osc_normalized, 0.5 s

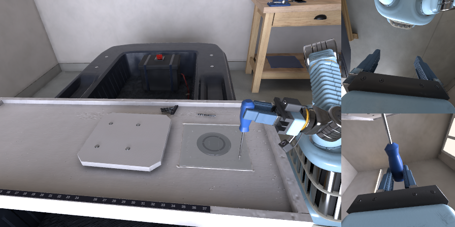R 449 -642 964, 2 -98 19, 100 2 0, 29. L 311 -32 962, 0 0 -100, 0 100 0, 94. Camera 925 -758 1298, -80 -14 -59, -13 99 -7

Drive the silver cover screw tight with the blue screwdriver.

[-0.002, 0.000, -0.001, 0.003, 0.003, 0.647, 1.00, 0.000, 0.000, 0.000, 0.000, 0.000, 0.000, -1.00]
